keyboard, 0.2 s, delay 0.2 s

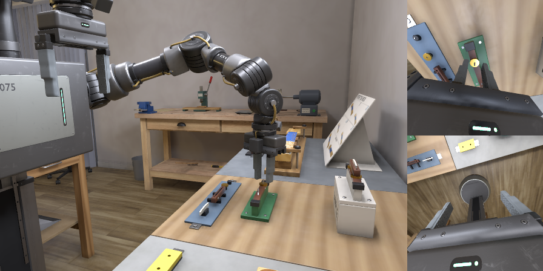R -222 5 519, 0 100 0, -38 0 -92, 110. L 161 264 758, 0 100 0, 63 0 -78, 30. Base. Camera 339, 0 19 98, 100 3 0

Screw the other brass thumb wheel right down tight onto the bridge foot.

L> a14 f1 w11 q22
